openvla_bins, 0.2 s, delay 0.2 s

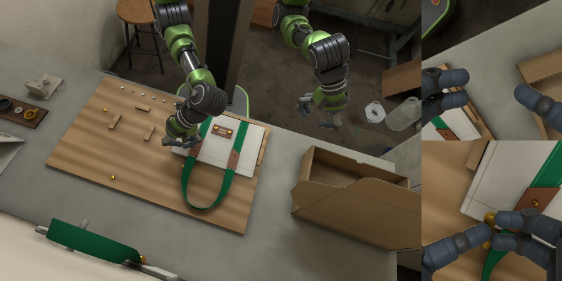R -90 15 821, -7 46 88, 97 -18 17, 1, tips 0 -9 129, 12 11 131, -12 5 129. L 318 -63 800, -7 45 89, 67 68 -30, 41, tips 0 30 130, 12 -28 131, -12 -28 131. Base. Camera 800, 7 -46 -89

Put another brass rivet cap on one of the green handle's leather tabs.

132 127 129 128 129 129 0 128 126 129 128 129 129 128 129 129 128 128 128 128 128 128 83 128 128 128 128 128 128 128 128 128 128 128 128
